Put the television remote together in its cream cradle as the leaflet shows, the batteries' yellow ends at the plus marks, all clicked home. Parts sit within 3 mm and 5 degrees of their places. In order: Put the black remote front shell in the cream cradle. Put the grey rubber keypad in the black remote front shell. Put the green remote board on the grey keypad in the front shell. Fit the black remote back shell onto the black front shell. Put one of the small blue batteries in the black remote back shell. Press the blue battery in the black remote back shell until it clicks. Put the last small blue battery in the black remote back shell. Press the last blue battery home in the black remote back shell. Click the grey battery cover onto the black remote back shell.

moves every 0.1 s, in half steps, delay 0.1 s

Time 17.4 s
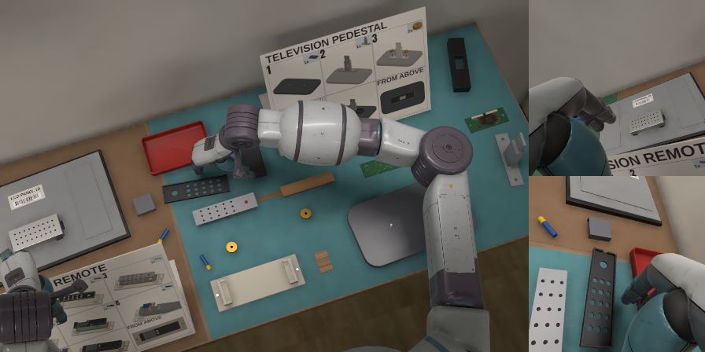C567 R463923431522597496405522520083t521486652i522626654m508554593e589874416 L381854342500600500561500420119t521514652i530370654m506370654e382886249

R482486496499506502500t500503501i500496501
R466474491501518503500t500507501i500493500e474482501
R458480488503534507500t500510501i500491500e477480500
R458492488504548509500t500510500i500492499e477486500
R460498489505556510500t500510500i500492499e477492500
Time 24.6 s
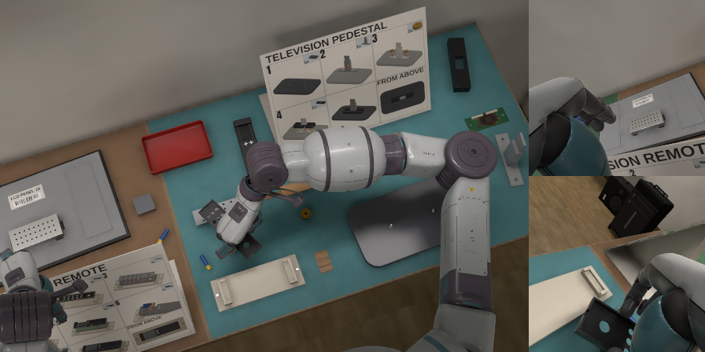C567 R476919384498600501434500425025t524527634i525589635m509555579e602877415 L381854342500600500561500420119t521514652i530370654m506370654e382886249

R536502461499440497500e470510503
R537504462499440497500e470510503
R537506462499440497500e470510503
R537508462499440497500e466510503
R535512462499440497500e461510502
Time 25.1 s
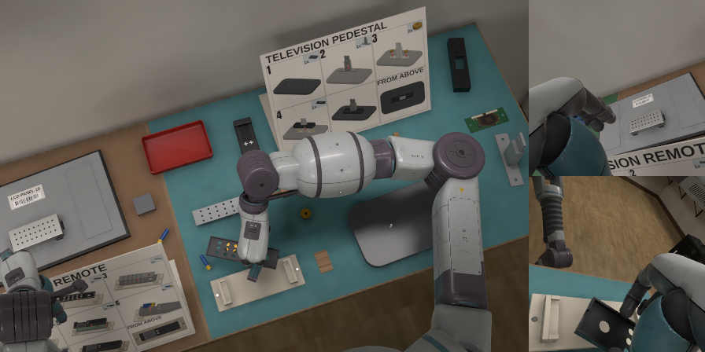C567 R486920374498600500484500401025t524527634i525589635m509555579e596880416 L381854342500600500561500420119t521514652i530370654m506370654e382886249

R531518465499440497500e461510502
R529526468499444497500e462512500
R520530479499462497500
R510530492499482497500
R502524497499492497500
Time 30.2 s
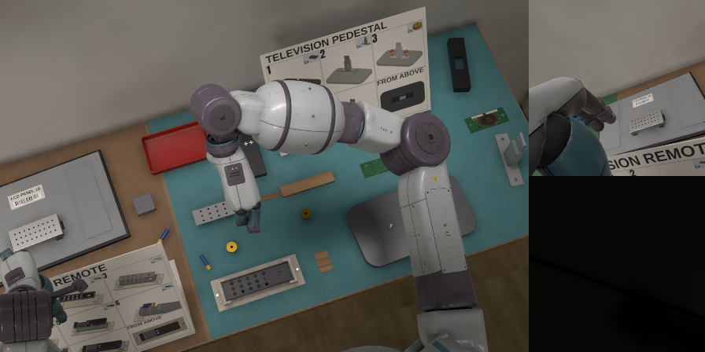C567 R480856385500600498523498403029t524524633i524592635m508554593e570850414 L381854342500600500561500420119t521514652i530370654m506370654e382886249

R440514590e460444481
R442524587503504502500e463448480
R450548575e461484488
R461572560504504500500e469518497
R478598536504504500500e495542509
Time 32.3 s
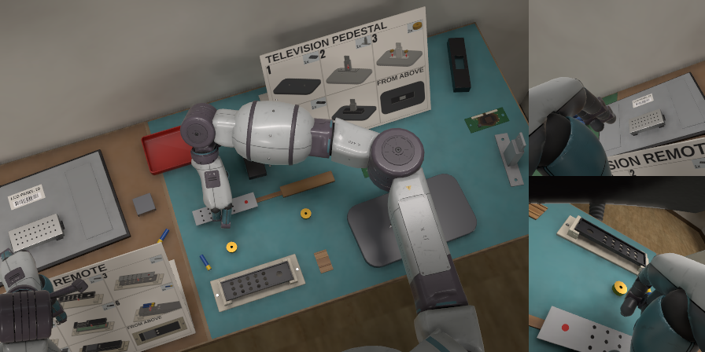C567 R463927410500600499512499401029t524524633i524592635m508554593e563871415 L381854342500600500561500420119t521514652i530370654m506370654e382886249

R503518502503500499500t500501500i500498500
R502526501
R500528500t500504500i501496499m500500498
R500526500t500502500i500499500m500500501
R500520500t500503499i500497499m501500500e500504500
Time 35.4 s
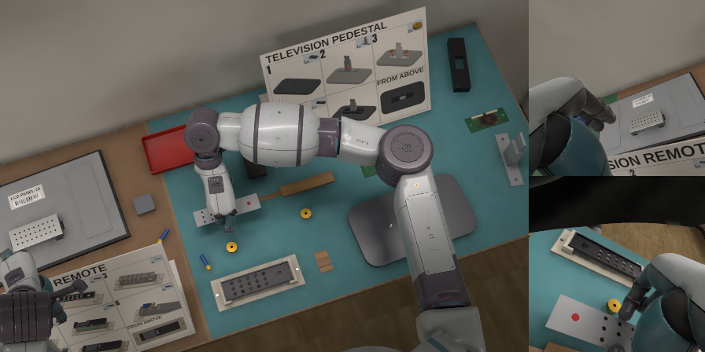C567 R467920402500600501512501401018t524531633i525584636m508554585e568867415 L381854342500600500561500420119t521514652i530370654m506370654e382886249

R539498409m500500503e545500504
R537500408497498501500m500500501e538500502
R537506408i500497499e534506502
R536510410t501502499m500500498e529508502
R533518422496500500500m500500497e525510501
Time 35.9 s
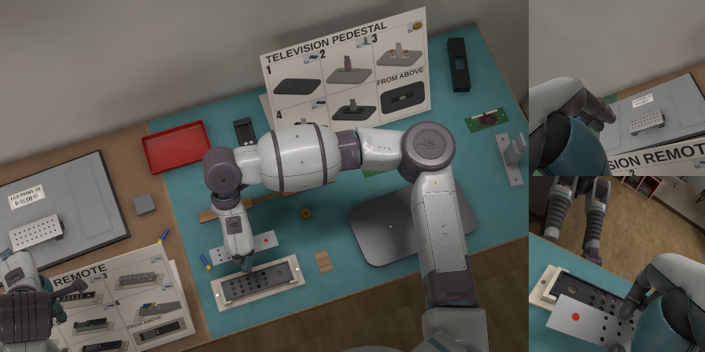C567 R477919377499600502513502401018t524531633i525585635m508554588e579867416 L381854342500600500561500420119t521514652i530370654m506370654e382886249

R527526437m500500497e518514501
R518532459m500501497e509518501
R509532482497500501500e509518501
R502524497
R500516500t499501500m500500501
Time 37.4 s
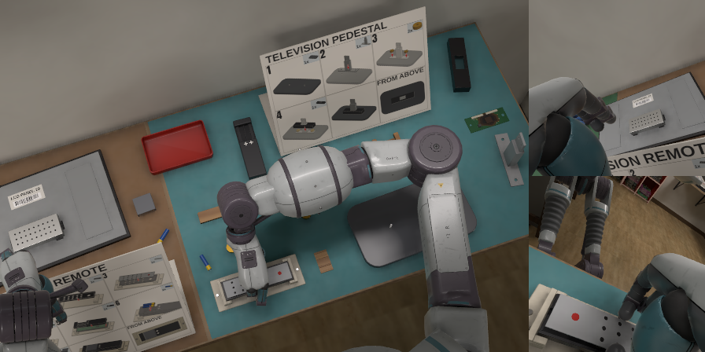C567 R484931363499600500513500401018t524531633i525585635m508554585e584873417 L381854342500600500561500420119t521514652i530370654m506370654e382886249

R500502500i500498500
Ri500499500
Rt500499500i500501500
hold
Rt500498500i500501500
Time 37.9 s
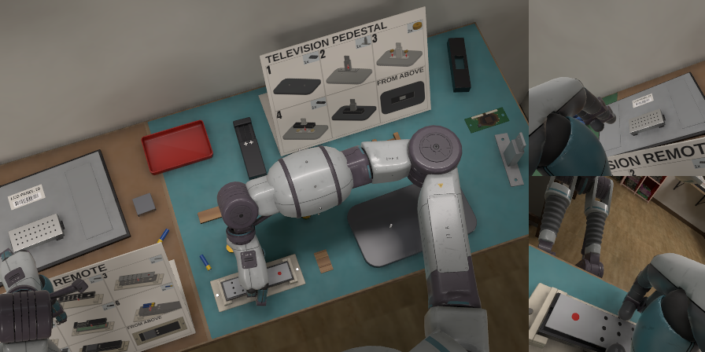C567 R484931363499600500513500401019t524531633i525585635m508554585e584873417 L381854342500600500561500420119t521514652i530370654m506370654e382886249

Rt500498500i500502500
Rt500497500i499504500
Rt500498500
Rt500499500m500500502
Rm500500505
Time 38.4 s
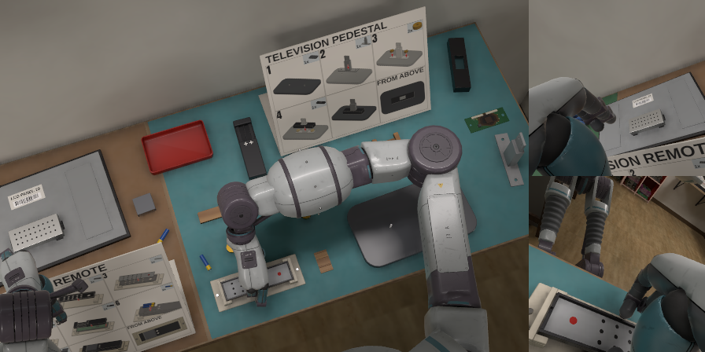C567 R484931363499600500513500401024t524527633i525589635m508554585e584873417 L381854342500600500561500420119t521514652i530370654m506370654e382886249

Rm500500506
Rm500500505
hold
R500496500m500500502
R505470503500508500500
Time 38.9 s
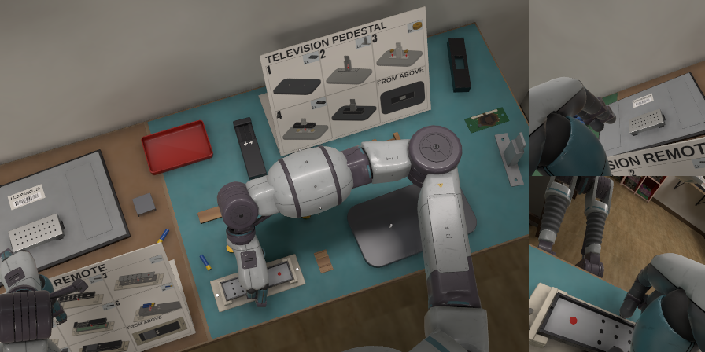C567 R484931363499600500513500401024t524527633i525589635m508554592e584873417 L381854342500600500561500420119t521514652i530370654m506370654e382886249

R513446510500518500500t500498500i500502500e533470499
R532446529500534500500t500497500e575470496
R550462545498550499500t500498500i500502500e611484490
R563478555497556501500e628490482
R565488558497556501500e631492474
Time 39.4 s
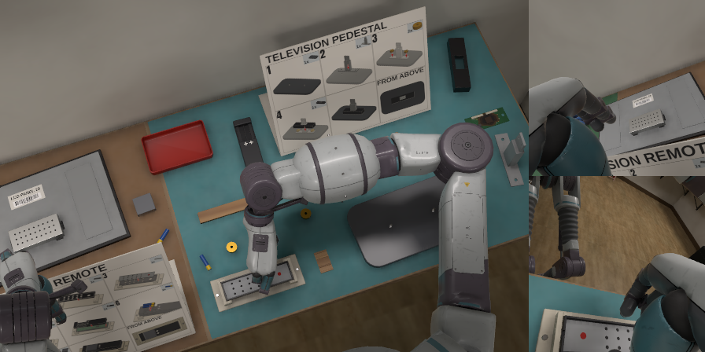C567 R492920370500600500483500402028t524525633i525591635m508554593e599868416 L381854342500600500561500420119t521514652i530370654m506370654e382886249

R563494557499556502500
R562496556500558500500
R564500556500558500500
R566500557500556500500e616500449
R566500557499556502500e604498444
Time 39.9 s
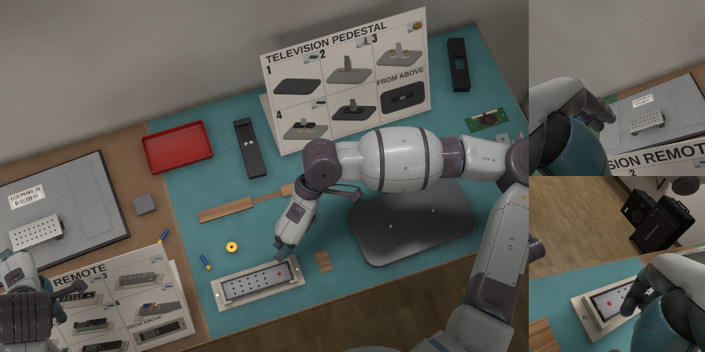C567 R509919386499600500434500425028t524525633i525591635m508554593e633868406 L381854342500600500561500420119t521514652i530370654m506370654e382886249

R563498557499556502500
R563500557500556500500
R564502556500556500500
R564500556500558500500
R564500556500558500500
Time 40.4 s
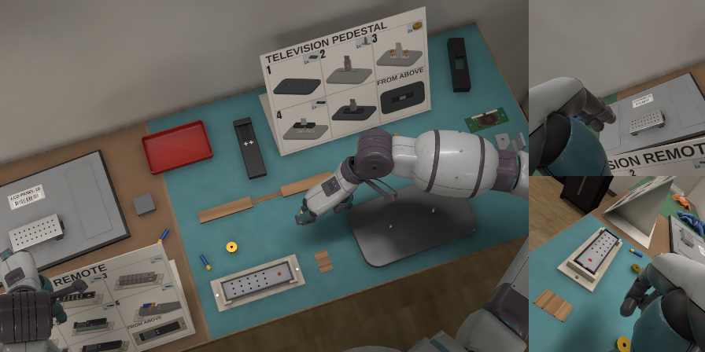C567 R527919401499600499405499470028t524525633i525591635m508554593e659869390 L381854342500600500561500420119t521514652i530370654m506370654e382886249

R564500556502556501500
R563498557503556499500
R563498557503556499500
R563500555502556501500
R563500555500556500500
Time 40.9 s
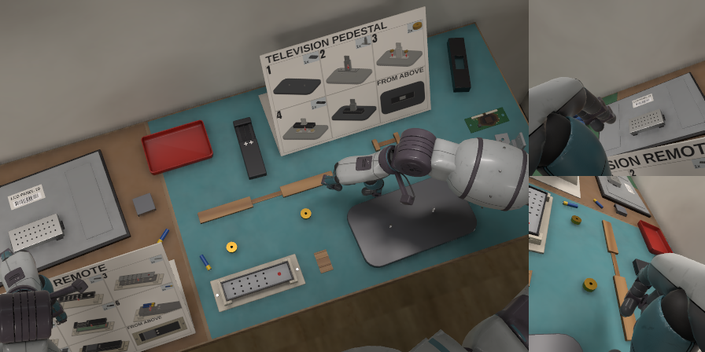C567 R544919417498600500403498524028t524525633i525591635m508554593e676871374 L381854342500600500561500420119t521514652i530370654m506370654e382886249

R564500556501558498500e530508462
R563502557503558499500e524510468
R562504556503556499500e521506473
R562506556501556498500e517502480
R561512554501556498500e511502486
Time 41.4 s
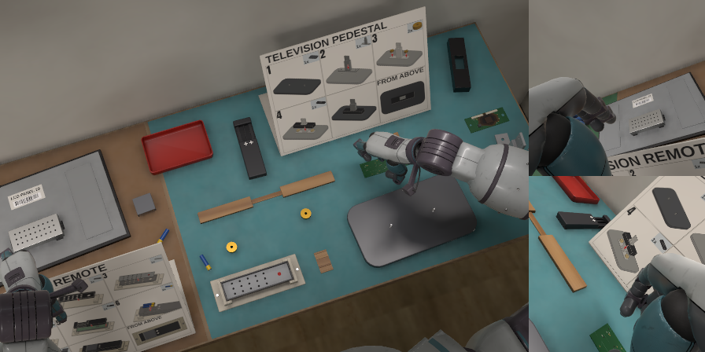C567 R561919433498600500429498571028t524525633i525591635m508554593e684873364 L381854342500600500561500420119t521514652i530370654m506370654e382886249

R554524549503552499500e504502493
R542534539503546499500e500502500
R524538522502528497500e498502503
R508536507502512497500
R499524502
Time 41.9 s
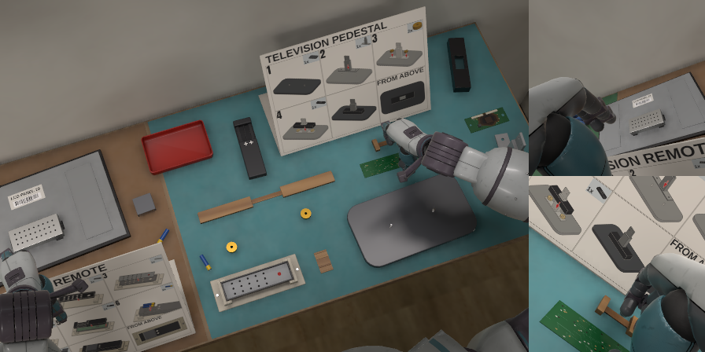C567 R573927443499600501462498592028t524525633i525591635m508554593e686873361 L381854342500600500561500420119t521514652i530370654m506370654e382886249

hold
hold
hold
R497512498
R493524496498498499500
R495532497
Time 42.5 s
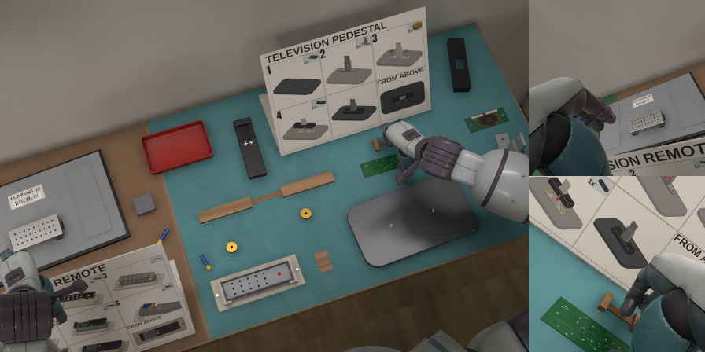C567 R572930443499600502462498593028t524525633i525591635m508554593e685873362 L381854342500600500561500420119t521514652i530370654m506370654e382886249

R498532499
R500526500
R500518500
R500512500
R500510500
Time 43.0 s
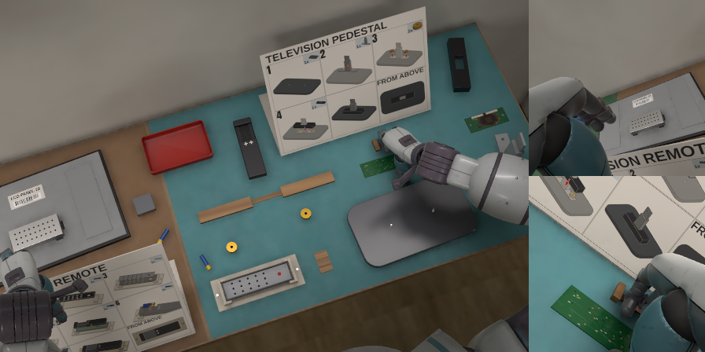C567 R571937442500600501461499592028t524525633i525591635m508554593e684873363 L381854342500600500561500420119t521514652i530370654m506370654e382886249

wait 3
R500504500
Rt500502501i500499501
R500502500t500505500i500495500
hold
Rt500504500i500495500
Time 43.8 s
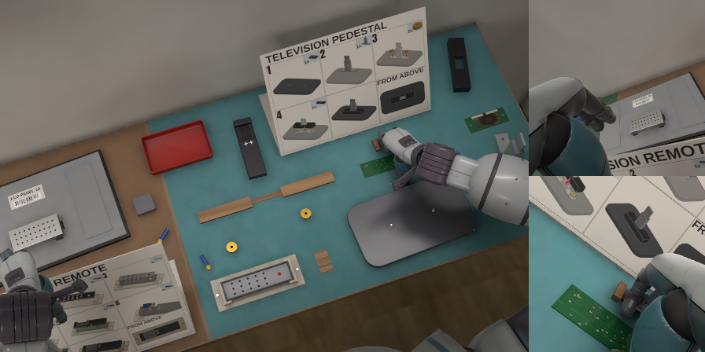C567 R571938442499600502462498592026t524526634i525590635m508554593e684873363 L381854342500600500561500420119t521514652i530370654m506370654e382886249

Rt500503500i500496500
Ri500496501
R502500501t500502500i500496501
Rt500499500i500499500
Rt500502498i500497498m500500497
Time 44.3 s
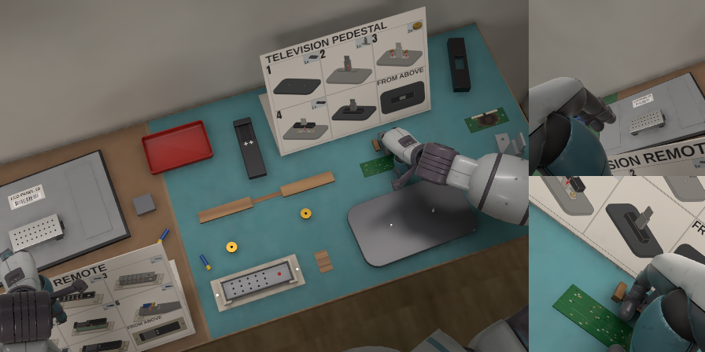C567 R571937442499600502461498592019t524530634i525585636m508554593e684873363 L381854342500600500561500420119t521514652i530370654m506370654e382886249

R501500498t501504498i501496498m500499496
R501494498
R500486500t500505498i501494498m500500496
R500480500i501493498m500500496
R500472500m500500496
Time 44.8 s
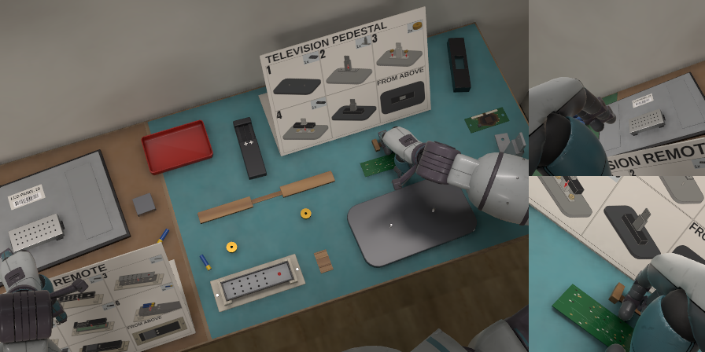C567 R572936442499600501462499592019t524530633i526585635m508554587e685873362 L381854342500600500561500420119t521514652i530370654m506370654e382886249

R500468500m500500496
R500478500
R499492502t500505499m501500496
hold
R500500500m500501497
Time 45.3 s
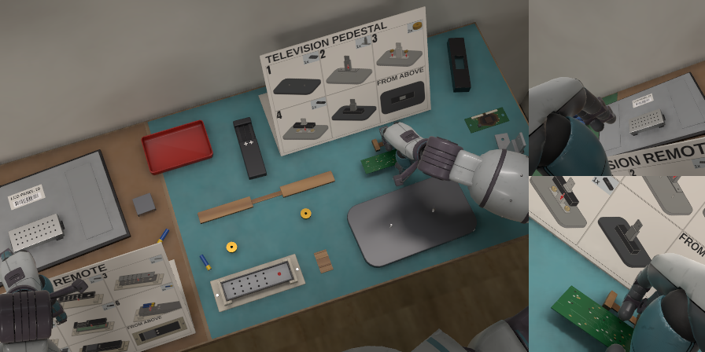C567 R571930443499600501461499592019t524530634i526585636m509554581e685873362 L381854342500600500561500420119t521514652i530370654m506370654e382886249

R498494499
R490470497
R477448491m500502499
R448448482
R418464473
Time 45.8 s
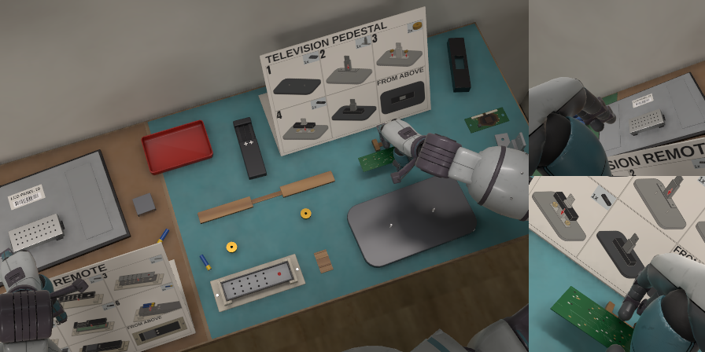C567 R568923441499600502462498592020t524530634i526585635m509556579e684872364 L381854342500600500561500420119t521514652i530370654m506370654e382886249

R402482468
R399492466500500500500
R400498465e435490573
R400498465499500502500e429484571
R399498462e424484571
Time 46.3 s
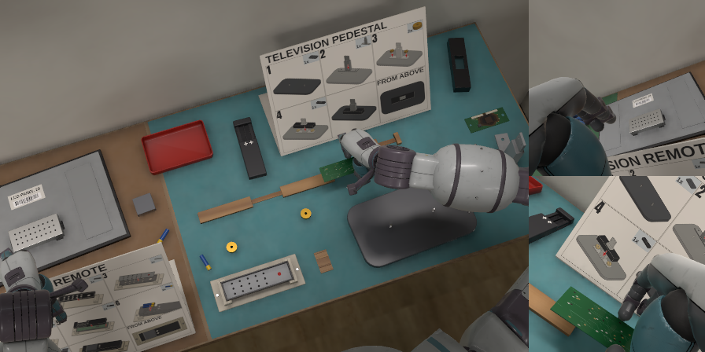C567 R542919432499600502462498592019t524531634i526584635m509556579e669871382 L381854342500600500561500420119t521514652i530370654m506370654e382886249

R401502459t500504498i500496499e422488567
R405500452t500503499e420492562
R411500443499498502500t500499501i500500502m500498514e420488554
R420500432t500501502i500498502e414486548
R425500426t500503502i500497502e414492546
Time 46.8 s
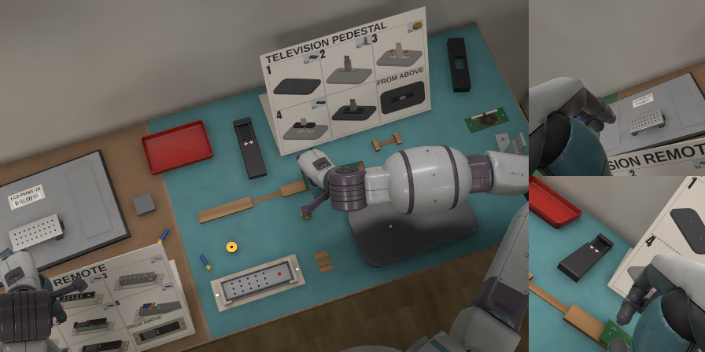C567 R516919418498600501461498592009t524536632i526578634m509554586e647867399 L381854342500600499561500420119t521514652i530370654m506370654e382886249

R432502419i501496500e414490541
R439502411t500505500i501495500e416488538
R447498409t500504499i501495500e412490533
R452500405499500502500t500504499i500495500e411494530
R454500402t500504500i500495500e402488527
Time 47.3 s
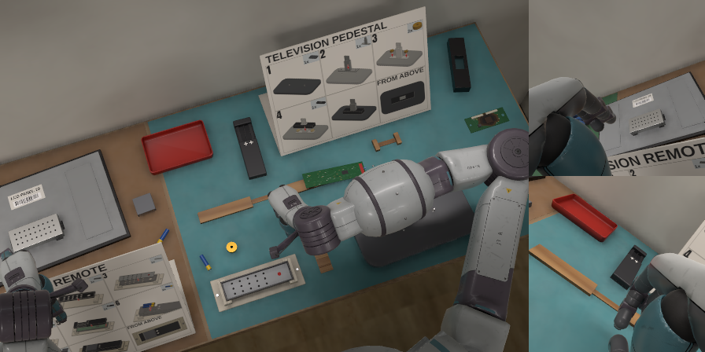C567 R500919395497600501461498592000t524542633i528571635m509554592e623864410 L381854342500600500561500420119t521514652i530370654m506370654e382886249

R456502403i500495500e396490525
R455504405t500504500e384494521
R457514408t499504500e385498516
R464524424498498499500t500505500e400508510
R474530442t500505500e422516504
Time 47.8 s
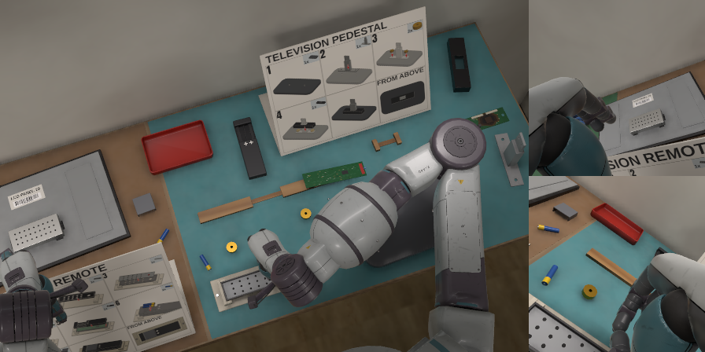C567 R488921369496600501461497592000t524547634i528566636m509554592e593862416 L381854342500600500561500420119t521514652i530370654m506370654e382886249

R486532468t500501499i500498499e457518502
R495528490t501503498i501496498m500500498e484514500
R501522498t501505497i501494497m500499496e497512501
R503514499t501505497i501494497
Rm500500496
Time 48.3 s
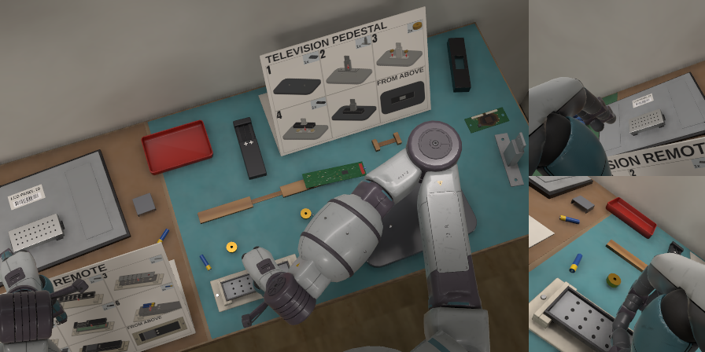C567 R486928363497600501461498592000t524549633i528565635m509554590e582866416 L381854342500600500561500420119t521514652i530370654m506370654e382886249

Rm500500496
R500500500m500500496
Rm500500496
hold
Rt500501498i500500498m500500501
Rt500494500i499508500m500498504
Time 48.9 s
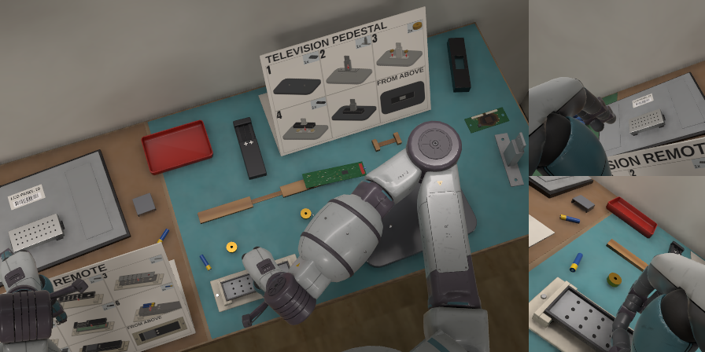C567 R486929363497600501461498592000t524549633i528564635m509554583e582867416 L381854342500600500561500420119t521514652i530370654m506370654e382886249

Rt500490500i498514500m500500509
Rt500490501
hold
hold
hold
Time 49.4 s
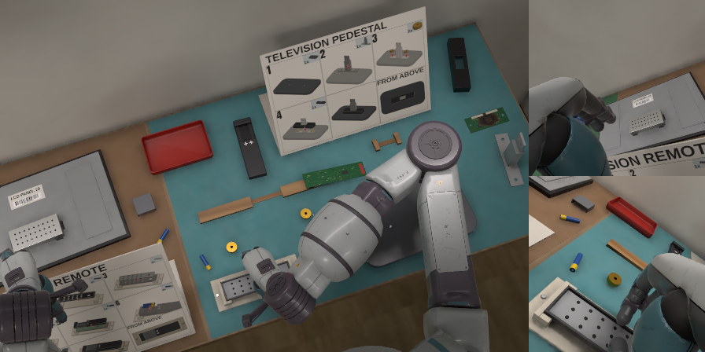C567 R486929363497600500461498592007t524539633i526578635m509554592e582867416 L381854342500600500561500420119t521514652i530370654m506370654e382886249

hold
hold
R469500490500506500500
R437500480499512497500e402474492
R423502477499512495500e387444485
R429502478500512496500e397428477
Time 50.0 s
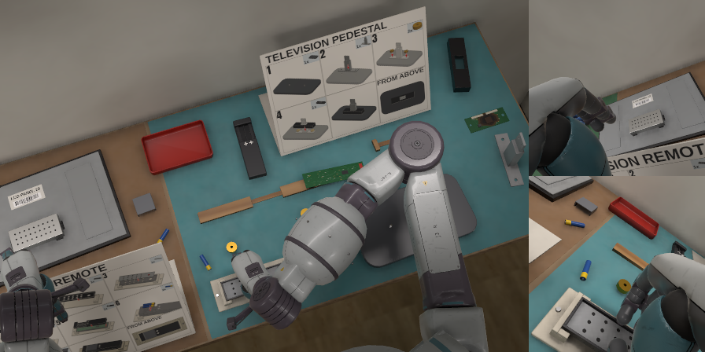C567 R477929361498600500466499594008t524538633i526578635m509554592e572865416 L381854342500600500561500420119t521514652i530370654m506370654e382886249

R459506487e436456482
R488506497500502500500
R504512500
R503510502
hold
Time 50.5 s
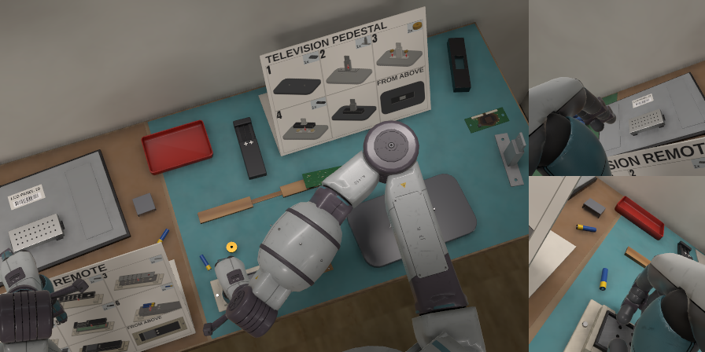C567 R470931358500600500470500595008t524538633i526578635m509554592e558856412 L381854342500600500560500420119t521514652i530370654m506370654e382886249

hold
R499500502
R501500505
R502500508
R502500508
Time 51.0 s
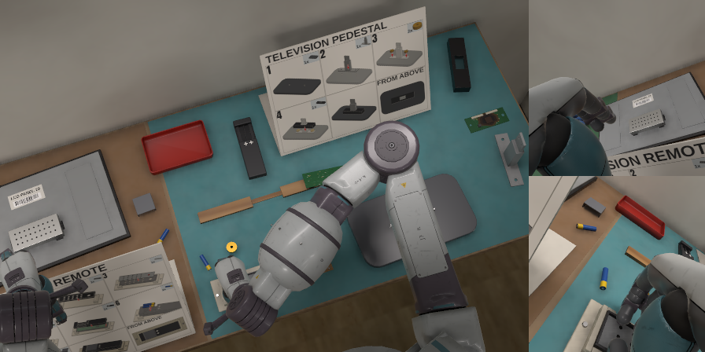C567 R470931359500600500470500595008t524538633i526578635m509554592e559857413 L381854342500600500561500420119t521514652i530370654m506370654e382886249

hold
hold
R499492497
R505482496
R528480503
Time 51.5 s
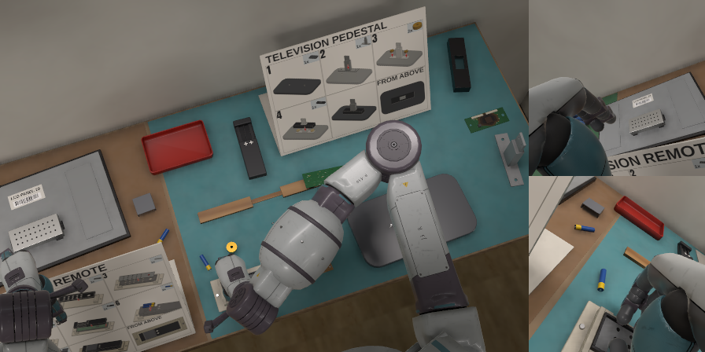C567 R470930359500600500470500595008t524538633i526578635m509554592e560857413 L381854342500600500561500420119t521514652i530370654m506370654e382886249

R554488514e559486508
R566494522
R563498520
R539500512
hold
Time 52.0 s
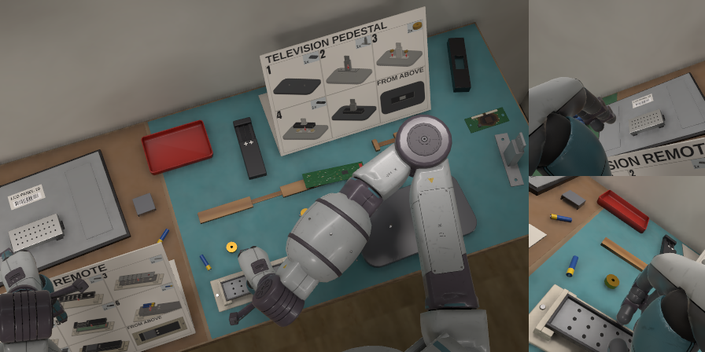C567 R485928363499600500470500595008t524538633i526578635m509554592e575855415 L381854342500600500560500420119t521514652i530370654m506370654e382886249

hold
hold
R473502491
R444504480e426496490
R430506476501500498500e412494486
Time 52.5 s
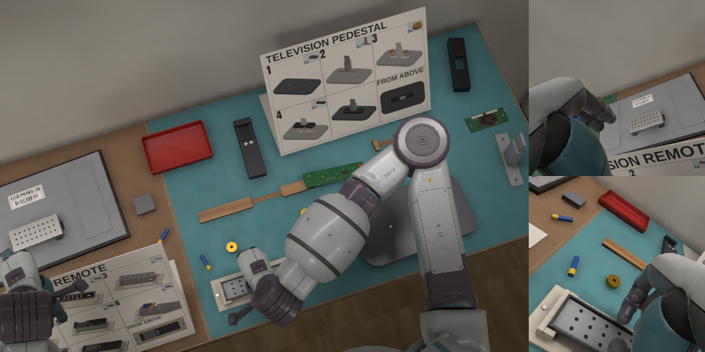C567 R481928362500600500470500595008t524538633i526578635m509554592e574855415 L381854342500600500561500420119t521514652i530370654m506370654e382886249

R434506478
R462510486
R490512497500500500500
R503512502
R502508501
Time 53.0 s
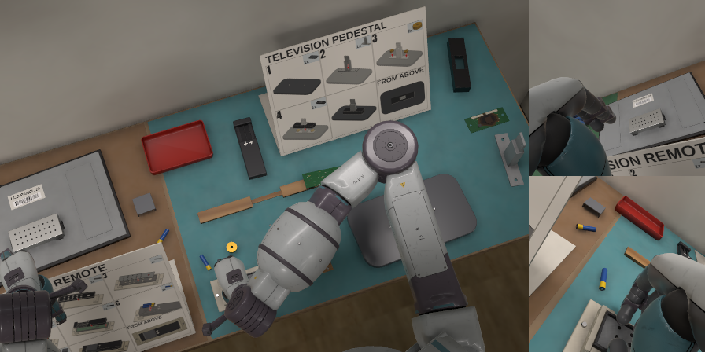C567 R470931358501600500470500595008t524538633i526578635m509554592e558856412 L381854342500600500561500420119t521514652i530370654m506370654e382886248

hold
R498502499
R499502502
R500500504
R499500506
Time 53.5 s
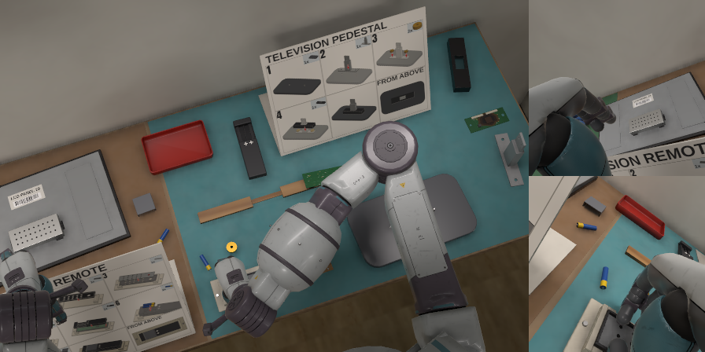C567 R470932359501600501470500595008t524538633i526578635m509554592e558857413 L381854342500600500561500420119t521514652i530370654m506370654e382886248

R497500505
R498502503
hold
R501492498i500501501
R507482497
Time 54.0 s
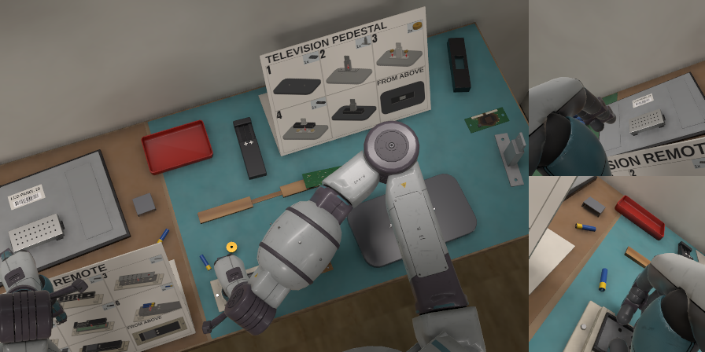C567 R470931360501600500470500595008t524538633i526578635m509554592e559857413 L381854342500600500561500420119t521514652i530370654m506370654e382886248

R530482504e532482505
R554488514
R566492522
R565496521
R539500512
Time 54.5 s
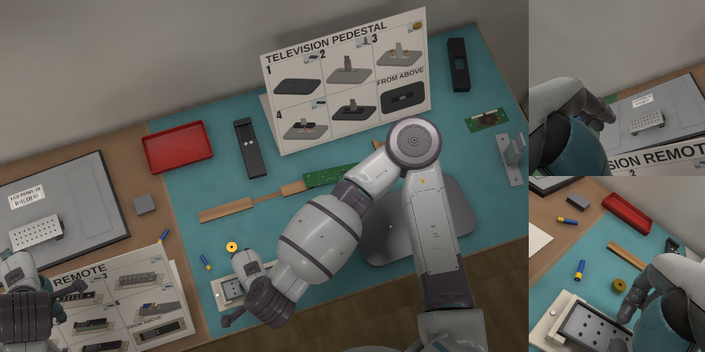C567 R481928363500600501470500595009t524538633i526579636m509554592e570855414 L381854342500600500560500420119t521514652i530370654m506370654e382886249

hold
hold
R498500499
R497500498e492490498
R475502492
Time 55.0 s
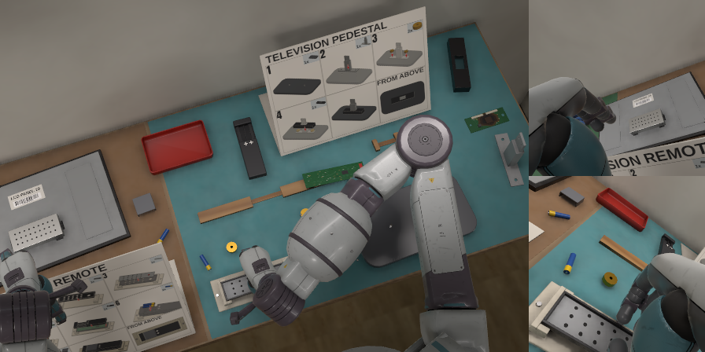C567 R484928363501600500470500595009t524538633i526579636m509554592e576856415 L381854342500600500561500420119t521514652i530370654m506370654e382886249

R448504482
R433506476
R434506478e426498487
R462508486499500502500
R490510497
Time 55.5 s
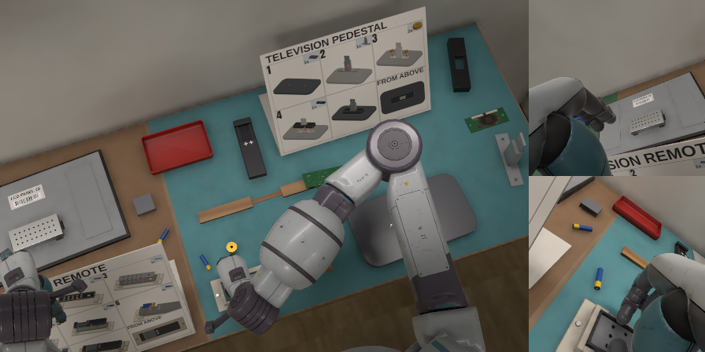C567 R470929359501600500470500595009t524538633i526579636m509554592e560855413 L380854342500600500561500420119t521514652i530370654m506370654e382886249

R502510501
R502510501
hold
hold
R499502502
